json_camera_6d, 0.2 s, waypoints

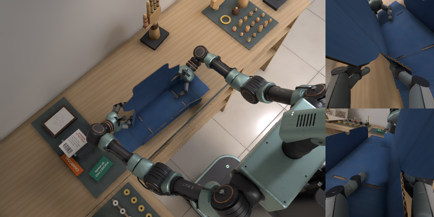R 39 -85 1518, -64 76 14, -76 -65 2, 59, tips 0 -38 145, 12 37 146, -12 38 146. L -164 18 1438, 46 -38 80, 41 89 18, 43, tips 0 31 145, 12 -29 146, -12 -30 146. Base. Camera 1402, -1 -37 -93
{"right": {"position": [0.039, -0.085, 1.518], "rotation": [-0.111, 0.096, -0.989, -0.761, -0.649, 0.023], "gripper": 0.059, "thumb": [0.000, -0.038, 0.145], "index": [0.012, 0.037, 0.146], "middle": [-0.012, 0.038, 0.146]}, "left": {"position": [-0.164, 0.018, 1.438], "rotation": [0.786, -0.250, -0.566, 0.415, 0.891, 0.183], "gripper": 0.043, "thumb": [0.000, 0.031, 0.145], "index": [0.012, -0.029, 0.146], "middle": [-0.012, -0.030, 0.146]}, "base": [0.000, 0.000, 0.000]}

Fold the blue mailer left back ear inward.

{"right": {"position": [0.042, -0.078, 1.532], "rotation": [-0.110, 0.125, -0.986, -0.759, -0.651, 0.002], "gripper": 0.065, "thumb": [0.000, -0.047, 0.147], "index": [0.012, 0.032, 0.146], "middle": [-0.012, 0.038, 0.147]}, "left": {"position": [-0.143, 0.019, 1.441], "rotation": [0.676, -0.352, -0.647, 0.529, 0.844, 0.093], "gripper": 0.039, "thumb": [0.000, 0.029, 0.146], "index": [0.012, -0.029, 0.146], "middle": [-0.012, -0.029, 0.146]}, "base": [0.000, 0.000, 0.000]}
